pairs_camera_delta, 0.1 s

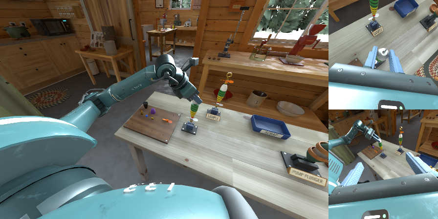R 393 83 73, -44 -35 83, 88 -33 33, 110. L 141 -47 475, 66 41 63, 31 62 -72, 30. Base. Head 28 41. Camera 474, 0 -75 -66

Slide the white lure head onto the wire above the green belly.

R: position x=+0 y=+0 z=+0 | L: position x=+0 y=+6 z=+6 rotation rx=+0.1 ry=+0.0 rz=+0.0 grip=-30 | base forward=+0 left=+0 turn_left=+0.0 | head pan=-0.1 tilt=+0.0
